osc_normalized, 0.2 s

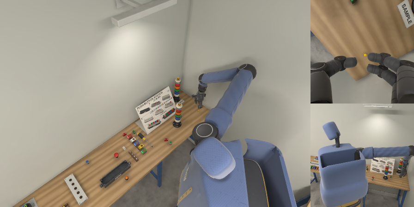R 62 -984 922, 1 0 -100, 27 -96 0, 22, tips 0 -23 158, 15 21 160, -15 22 160. Base. Camera 220 346 2386, 14 -65 -75, -98 -19 -1

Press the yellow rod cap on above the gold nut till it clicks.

[-0.084, -0.088, -0.253, 0.007, 0.008, 0.007, 0.71, 0.000, 0.000, 0.000, 0.000, 0.000, 0.000, 0.000, 0.000, 0.000, 0.000, 0.000, 0.000]
